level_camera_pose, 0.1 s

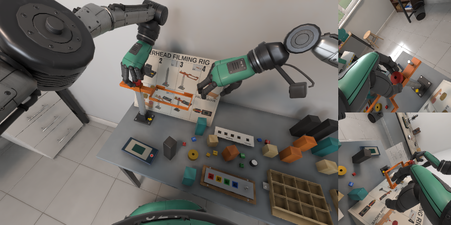R 146 300 324, -6 94 33, -99 -3 -10, 48, tips 15 16 124, 23 78 126, 6 79 125, -10 40 66, -21 40 59. L -121 321 419, 0 100 0, 65 0 76, 30, tips 15 -23 124, 24 -68 125, 7 -68 126, -10 -40 66, -21 -39 59. Base. Head -5 46. Camera 564, 1 78 63, 100 -1 0
R537575331494594533401497490048t500500500i500500500m500500500r500500500l500500500 L470580355500600500565500576030t500500500i500500500m500500500r500500500l500500500 B500500500 E500500

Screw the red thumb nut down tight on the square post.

Rr500500499 L470580355500600500567500575013t501491498i499504499m500504498r500499498l500499498
